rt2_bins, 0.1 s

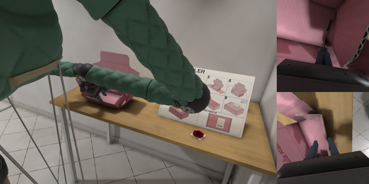R 505 5 81, 50 0 -87, -87 1 -50, 33. L 645 159 46, 63 0 -78, 0 100 0, 2. Base. Camera -229 -554 562, 82 38 -44, 43 -90 3

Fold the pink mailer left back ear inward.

0 136 121 131 129 143 126 142 128 128 128 128 128 128 255 128 128 128
